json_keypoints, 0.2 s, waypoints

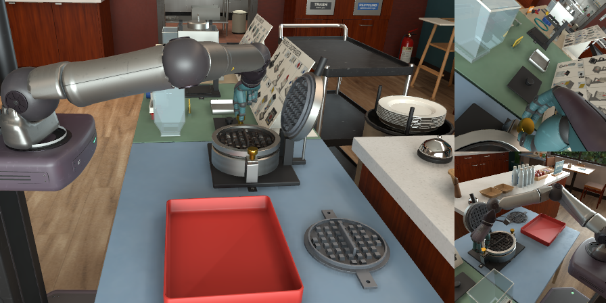R 536 361 114, 1 -1 -100, -14 99 -1, 20, tips 17 29 124, 24 64 126, 6 64 125, -10 42 56, -22 42 51. Base. Camera 468 -865 581, 2 90 -44, 100 -1 2
{"arm": {"points": [535.2, 362.5, 234.4, 539.1, 341.2, 114.7, 533.7, 380.5, 114.1], "thumb": [17.0, 29.3, 124.4], "index": [23.9, 63.9, 125.6], "middle": [6.3, 64.2, 124.7], "ring": [-10.4, 42.4, 55.9], "little": [-21.9, 41.6, 51.2]}, "base": [0.0, 0.0, 0.000]}

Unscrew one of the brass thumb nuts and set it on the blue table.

{"arm": {"points": [538.9, 361.1, 234.9, 546.3, 351.5, 114.9, 530.3, 370.3, 115.0], "thumb": [17.5, 48.3, 118.4], "index": [22.2, 53.8, 122.5], "middle": [6.1, 57.7, 122.2], "ring": [-10.2, 42.3, 55.9], "little": [-21.5, 41.6, 51.1]}, "base": [0.2, 0.0, 0.000]}
